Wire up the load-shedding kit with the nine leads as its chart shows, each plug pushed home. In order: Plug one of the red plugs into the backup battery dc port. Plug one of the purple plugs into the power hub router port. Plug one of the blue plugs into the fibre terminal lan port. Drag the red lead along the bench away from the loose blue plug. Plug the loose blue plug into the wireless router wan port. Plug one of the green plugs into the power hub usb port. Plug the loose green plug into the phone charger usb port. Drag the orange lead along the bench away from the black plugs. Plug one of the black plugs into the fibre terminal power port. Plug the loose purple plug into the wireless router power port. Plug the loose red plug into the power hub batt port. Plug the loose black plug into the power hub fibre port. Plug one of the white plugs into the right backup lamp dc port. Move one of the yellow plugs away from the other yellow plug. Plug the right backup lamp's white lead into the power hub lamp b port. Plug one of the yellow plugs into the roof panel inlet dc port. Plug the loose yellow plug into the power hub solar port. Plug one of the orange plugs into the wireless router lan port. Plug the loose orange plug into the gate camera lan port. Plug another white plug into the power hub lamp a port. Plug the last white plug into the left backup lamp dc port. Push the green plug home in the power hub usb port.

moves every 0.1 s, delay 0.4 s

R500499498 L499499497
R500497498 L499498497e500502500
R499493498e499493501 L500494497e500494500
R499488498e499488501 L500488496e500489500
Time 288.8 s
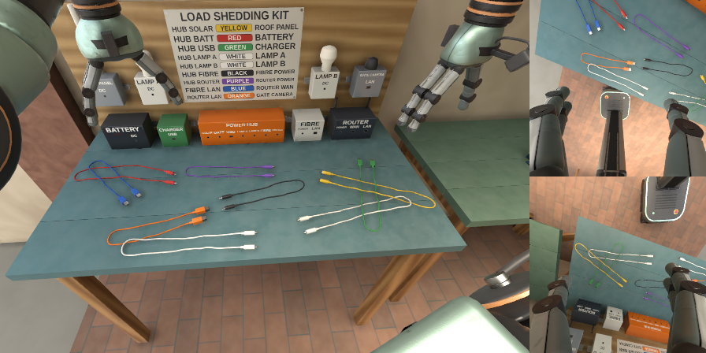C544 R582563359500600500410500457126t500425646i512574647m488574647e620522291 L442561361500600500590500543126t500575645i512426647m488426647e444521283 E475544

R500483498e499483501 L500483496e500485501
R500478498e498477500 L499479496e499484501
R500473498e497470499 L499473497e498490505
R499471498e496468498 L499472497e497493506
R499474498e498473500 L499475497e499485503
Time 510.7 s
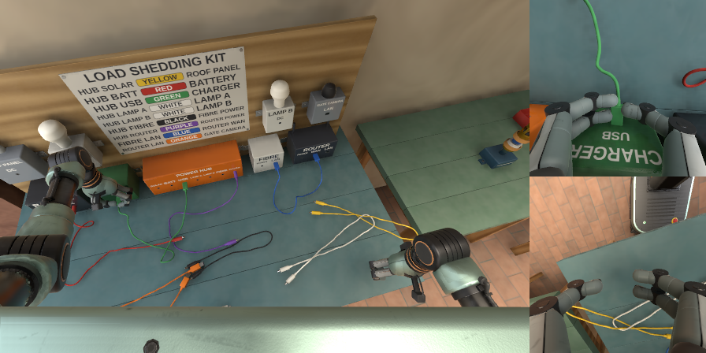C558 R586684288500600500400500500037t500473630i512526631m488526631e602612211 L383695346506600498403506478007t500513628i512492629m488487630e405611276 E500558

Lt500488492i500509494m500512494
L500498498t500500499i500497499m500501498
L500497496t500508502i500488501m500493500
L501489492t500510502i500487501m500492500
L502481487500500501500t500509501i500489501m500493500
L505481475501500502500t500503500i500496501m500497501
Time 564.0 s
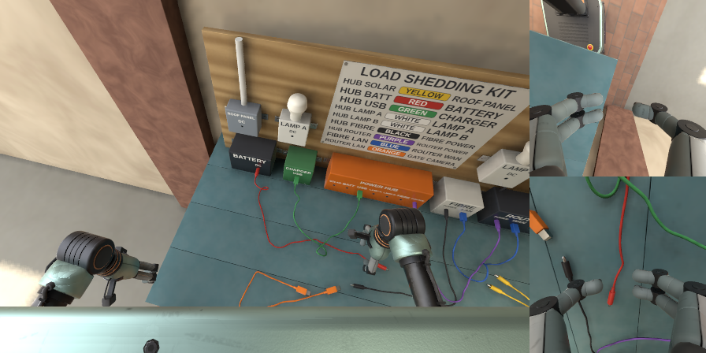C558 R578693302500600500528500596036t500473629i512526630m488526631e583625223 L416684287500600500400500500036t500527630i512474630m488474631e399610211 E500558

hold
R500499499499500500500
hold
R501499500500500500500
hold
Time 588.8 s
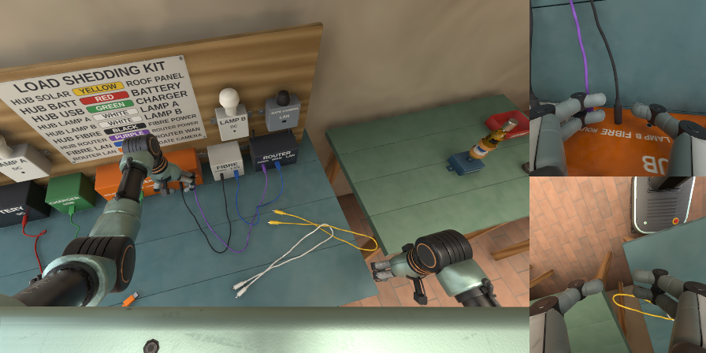C558 R587684287500600500400500501036t500473630i512526631m488526631e603611210 L432691355515599501403515481036t500528630i512475631m488474630e430621273 E500558

L493483472499463503500
L490484477499461501500
L489485479499461500500
L490487479499462500500
L491490478500462500500
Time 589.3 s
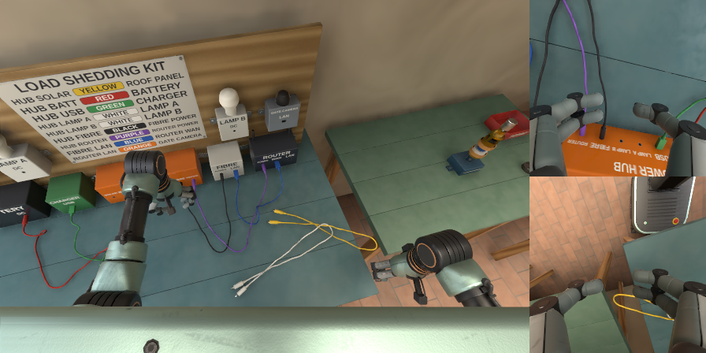C558 R587684287500600500400500501036t500473630i512526631m488526631e603611211 L433681334501600501415501447037t500528629i512474630m488474630e432628253 E500558

L491493479500462500500
L491497479500462500500
L491501480500462500500
L490505479500461500500
L491509479500462499500
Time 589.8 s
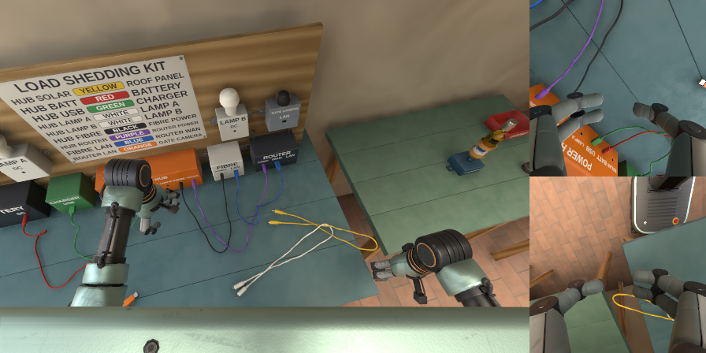C558 R587684287500600500400500501036t500473630i512526631m488526631e603611210 L429675323500600500470500405037t500528629i512474630m488474630e424627243 E500558

L490512478500461499500
L490515479500462500500
L491517480500462500500
L492519479500462500500
L491518480500463500500
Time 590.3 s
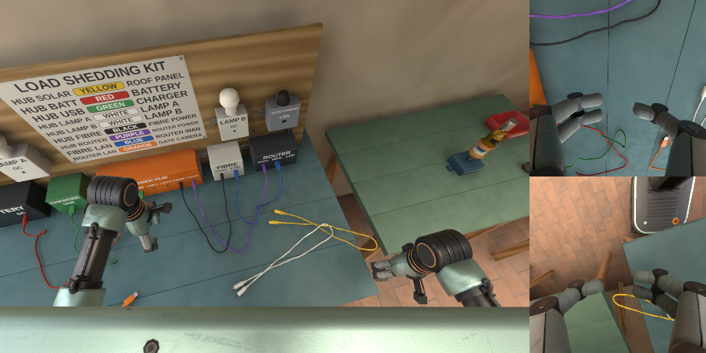C558 R587684287500600500400500501036t500473630i512526631m488526631e603611210 L424678313500600500538500408037t500528629i512474630m488474630e415625232 E500558

L492515482500468500500
L494511486500475500500
L497506493500486500500
L499502497
L500500500
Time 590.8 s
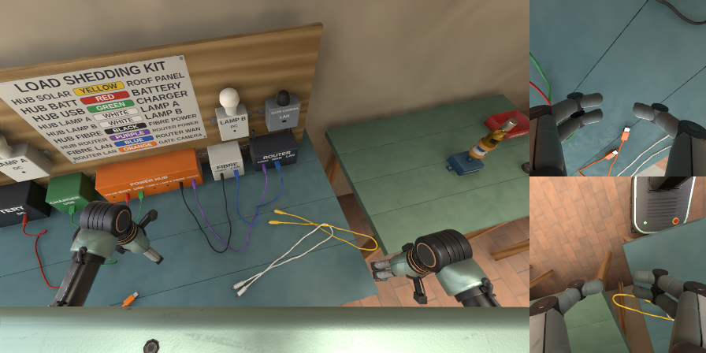C558 R587684287500600500400500501036t500473630i512526631m488526631e603611210 L419687302500600500588500452037t500527629i512474630m488474630e410621223 E500558

hold
hold
B496498494
B489493481
B480488466
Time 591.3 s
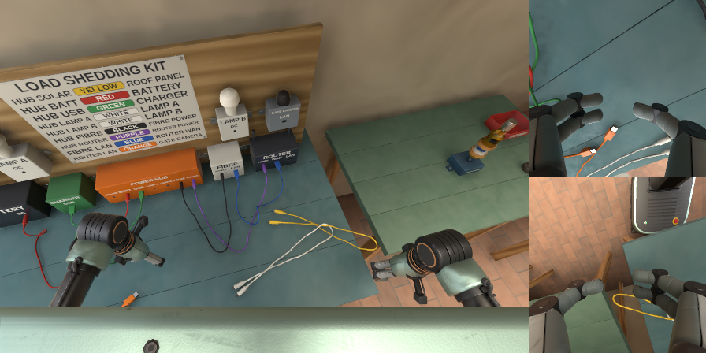C558 R587684287500600500400500501036t500473630i512526631m488526631e603611210 L418689300500600500595500468037t500527629i512474630m488474630e409620222 E500558

B473483454
L503497496501500501500 B465479442
B460476434
B456474426
B456474425
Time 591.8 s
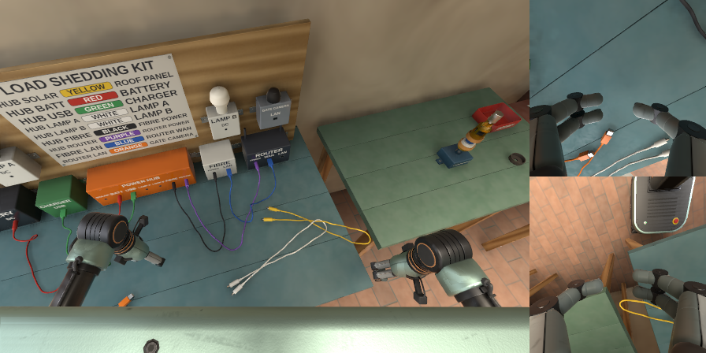C558 R588684286501600500400501501036t500473630i512526631m488526631e605611205 L419690299501600499595499468037t500527629i512474630m488474630e412620220 E500558

B455475425
B458476429
B461478434
B468481445
B474485456
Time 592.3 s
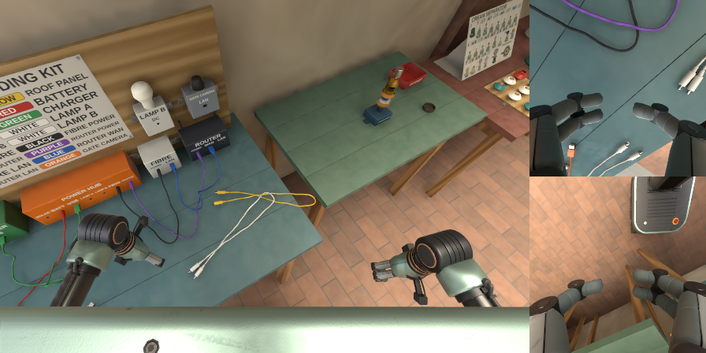C558 R587684287500600500400500501036t500473630i512526631m488526631e603611205 L418689300500600500595500468037t500527629i512474630m488474630e410620222 E500558

B482489469
B491494483
hold
hold
hold
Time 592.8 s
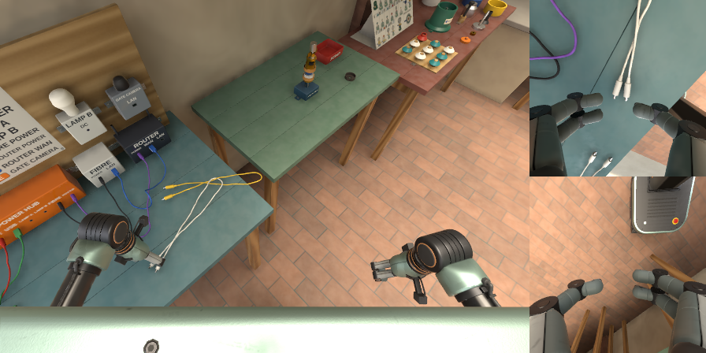C558 R586684288500600501400500501036t500473630i512526631m488526631e602611210 L417689300499600500595501468037t500527629i512474630m488474630e409621223 E500558

hold
hold
L501499496t500498500i500501500m500501500
L498505491t500494500i500505500m500505500
L495512484500499500500
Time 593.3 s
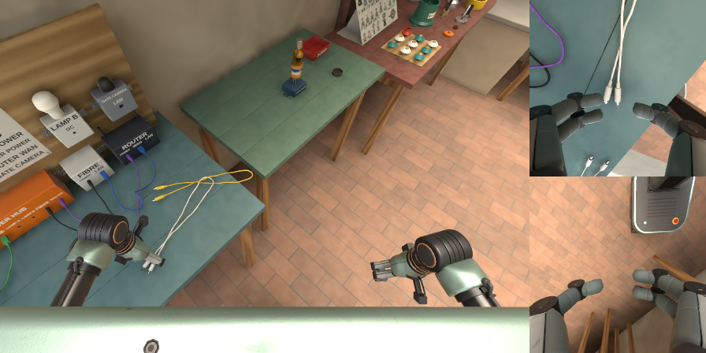C558 R587684287500600500400500501036t500473630i512526631m488526631e603611210 L418690300500600500595500468037t500527629i512474630m488474630e410620221 E500558

L493516479i500505500m500505500
L493515478500499500500i500504500m500504500
L494516478t500498500
L496516481501499500500t500501500
L497517488t500495497i500506498m500505498
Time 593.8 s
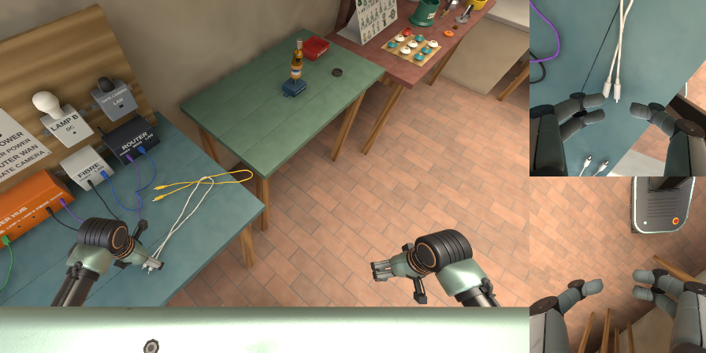C558 R587684287500600500400500501036t500473630i512526631m488526631e603611210 L417693296500600500595500469027t500522629i512478630m488478630e408619217 E500558

L499515496t500499499i500502499m500502499
L502510504t500500501i500499501m500499501
L503505510
L504502513m500498501
L504500514
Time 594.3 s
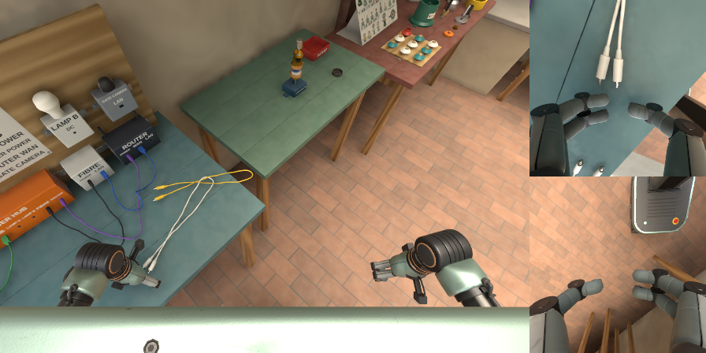C558 R587684287500600500400500501036t500473630i512526631m488526631e603611211 L414702287500600500595500470019t500519628i512484630m488483629e409617213 E500558

L505499515i500499500
L505499514
L504499515
L504500514
L503501511
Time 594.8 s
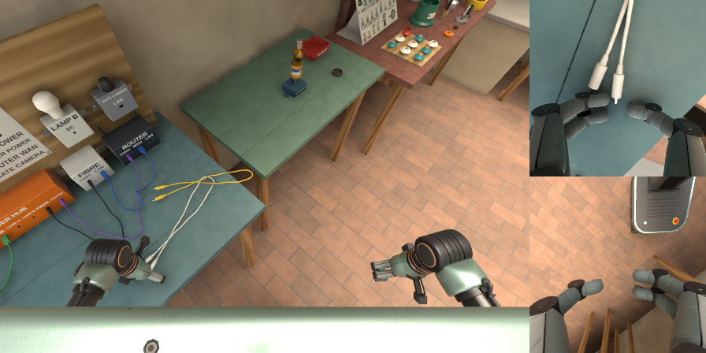C558 R587684287500600500400500501036t500473630i512526631m488526631e603611210 L416704293500600500595500470022t500520630i512482631m488481631e413621218 E500558

L501502508
L500503505
hold
hold
hold
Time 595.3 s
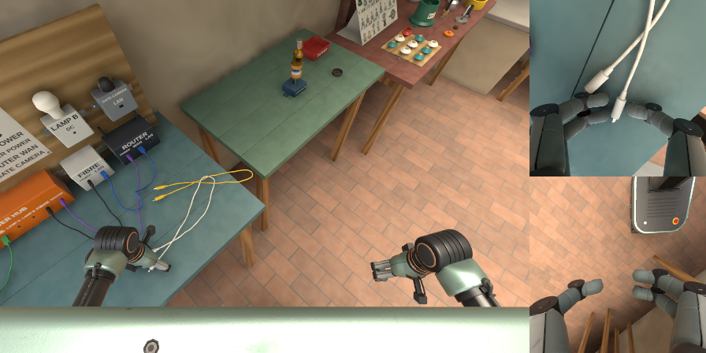C558 R587684287500600500400500501036t500473630i512526631m488526631e603611210 L418704300500600501595500470023t500521630i512481631m488481631e416624223 E500558

L500499500t500500501
L500498500500501500500m500499501
L501498500500508500500
L502498500500515500500
L503499500500517500500
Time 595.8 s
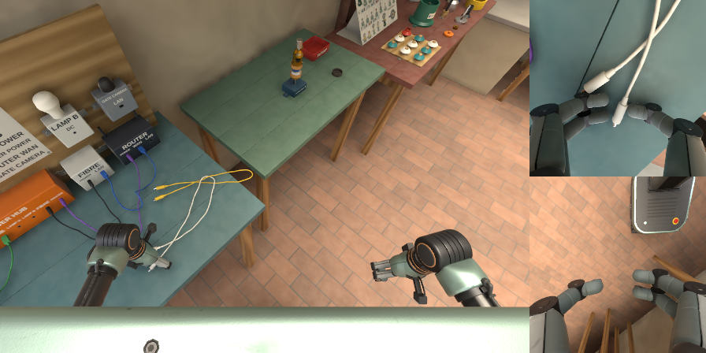C558 R587684287500600500400500501036t500473630i512526631m488526631e603611211 L418704301500600501595500470022t500520629i512481630m488482630e417624224 E500558

L503500500500515500500
L502501500500510500500
L501502500
L500502500
hold
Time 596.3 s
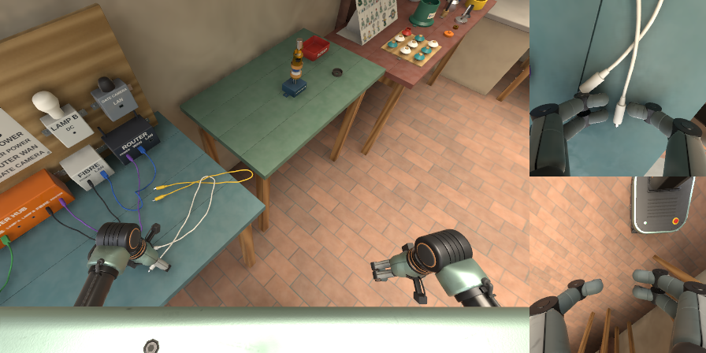C558 R587684287500600500400500501036t500473630i512526631m488526631e603611211 L419704301500600500588500452022t500520630i512481631m488481631e418624224 E500558

hold
Lt500495500i500505500m500505500
hold
Li500505500m500505500
Lt500497500i500505500m500505500
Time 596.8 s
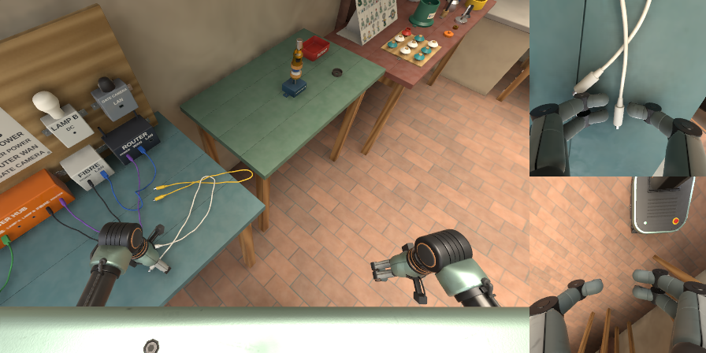C558 R587684287500600500400500501036t500473630i512526631m488526631e603611211 L419704301500600501584500446022t500520630i512481631m488481631e418624225 E500558

Li500505500m500505500
Lt500497500i500505500m500505500
Lt500502500i500505500m500499500
Li500505500m500499500
Lt500493496i500505497m500506497
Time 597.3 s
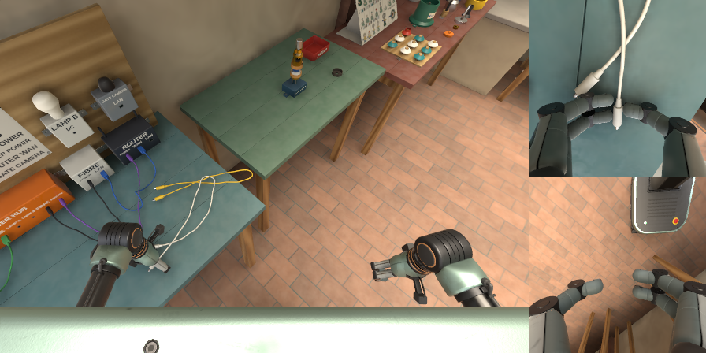C558 R587684287500600500400500501036t500473630i512526631m488526631e603611211 L419704301500600501584501446009t500514629i512488630m488488630e418624225 E500558

Lt500485492i500509494m500512494
Lt500480487i500513490m500517490
Li500514491m500516491
L500496499
L499488499m500516491
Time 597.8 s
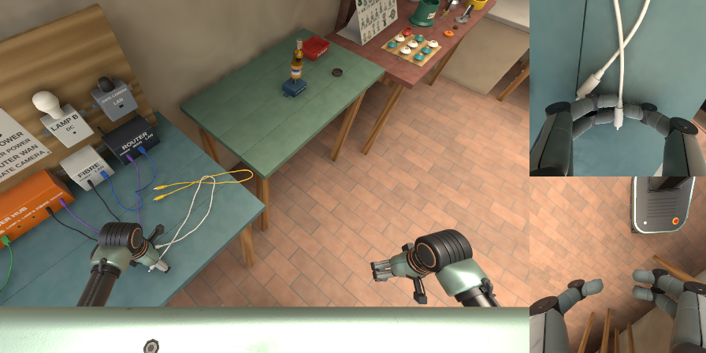C558 R587684287500600500400500501036t500473630i512526631m488526631e603611210 L420704301500600501584500446005t500513628i512493629m488490629e418624224 E500558

L499480501500501501500t500482488
L498475504501503502500
L497470511504507505500
L495467518507511509500
L493464523509516511500
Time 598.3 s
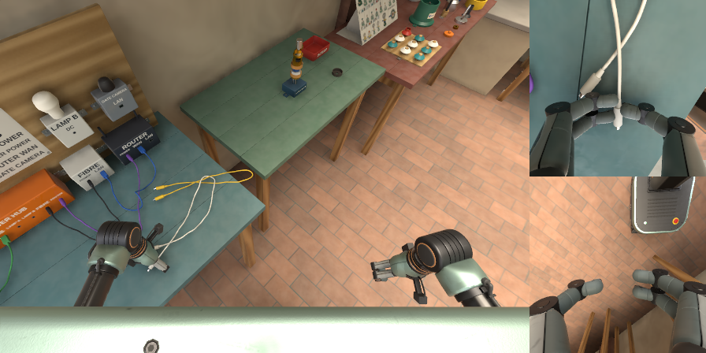C558 R587684287500600500400500501036t500473630i512526631m488526631e603611210 L419700301499600500584501446003t500511628i512493629m488490630e417624224 E500558

L493463524511522511500
L493466522511527509500
L493471519510532507500i500515491m500517490
L493476515509534505500
L494480513508535503500
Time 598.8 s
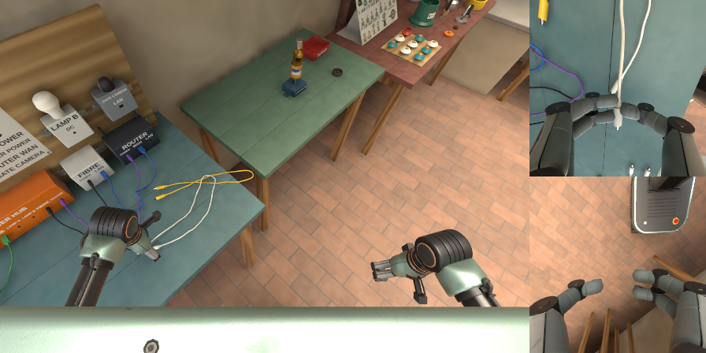C558 R587684287500600500400500501036t500473630i512526631m488526631e603611210 L416683311487598515567520429003t500511628i512492630m488490630e416623223 E500558

L494481512508536501500
L494482512508536500500
L494482512508536499500
L494482512507536498500
L494482511507535497500
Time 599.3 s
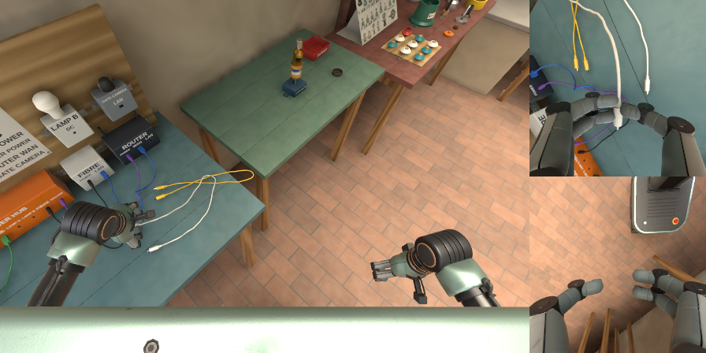C558 R587684287500600500400500501036t500473630i512526631m488526631e603611211 L414670320496593538513538408003t500511628i512493630m488490630e397613221 E500558

L494482512507534497500
L494484511506531497500
L496486510505526496500
L498490507503518497500
L500494503502509498500
